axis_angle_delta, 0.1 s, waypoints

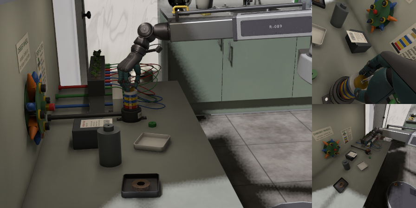R 790 -174 942, -1 -1 -100, 82 57 -1, 31, tips 15 24 122, 24 69 123, 7 70 123, -8 32 78, -18 32 70. Camera 907 1580 1486, -12 -94 -33, -99 13 -2

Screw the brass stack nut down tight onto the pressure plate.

position: 0.1 -0.1 0.0; rotation: 0.09 -0.04 0.99 8.2; gripper: 1.3; thumb: 0.0 0.3 0.0; index: 0.0 -0.6 0.0; middle: 0.0 -0.1 0.0; ring: 0.0 0.0 0.0; little: 0.0 0.0 0.1
